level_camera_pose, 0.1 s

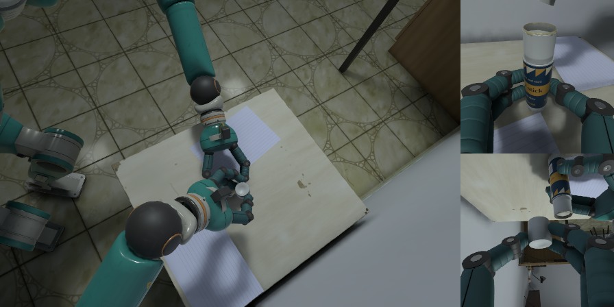R 102 552 164, 62 66 43, -57 0 82, 20, tips 0 -17 144, 12 21 146, -12 20 146. L 95 656 209, 31 30 -90, -95 1 -32, 22, tips 0 20 145, 12 -18 146, -12 -20 145. Camera 697, 13 91 40, 99 -14 0
R525638291562566543443500582020t500500500i500500500m500500500 L524664302531530410405501468022t500500500i500500500m500500500

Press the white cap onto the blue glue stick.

R522637298564563545443500582006t500527485i500476490m500476490 L524664302531530410405501468007t500472486i500521492m500523490
